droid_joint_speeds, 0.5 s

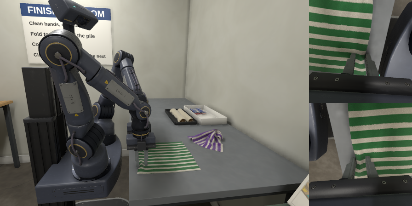R joints 19 -2 25 138 -26 48 -65, 271 -216 13, 3 0 -100, 100 0 3, 23. L joints -47 36 12 112 -24 52 -15, 270 -80 13, 3 0 -100, -100 1 -3, 23. Torso joints 369. Base. Camera 228 -818 401, 15 96 -22, 99 -15 1

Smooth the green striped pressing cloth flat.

[0.00, 0.01, 0.00, -0.01, -0.04, -0.02, 0.03, 0.88, -0.01, 0.00, -0.02, 0.00, -0.03, -0.01, 0.02, 0.88, 0.000, 0.000, 0.000, 0.000]
